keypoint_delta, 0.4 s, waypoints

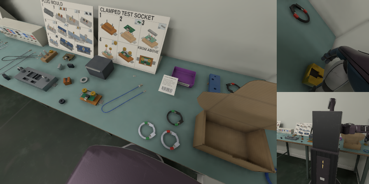R 638 462 159, 13 99 -6, 38 0 93, 71, tips 13 -2 105, 20 81 105, 5 81 105, -8 33 56, -18 33 50. Base. Camera 498, 0 83 55, 100 0 0

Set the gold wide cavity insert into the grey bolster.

R500509500501499504498499496t500500500i500500500m500500500r500500500l499500501 B500500500
